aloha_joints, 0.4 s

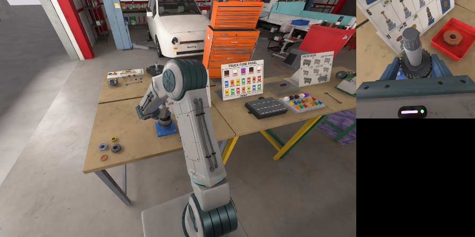R joints 3 35 21 111 -92 51 -50, 645 -4 153, 55 -53 -64, -70 -72 0, 69. Torso joints 548. Camera 1 123 723, 68 -23 -69, -33 -95 0
[0.051, 0.608, 0.373, 1.932, -1.608, 0.892, -0.865, 0.63, 0.548]

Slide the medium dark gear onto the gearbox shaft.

[0.054, 0.610, 0.374, 1.930, -1.599, 0.887, -0.878, 0.77, 0.547]
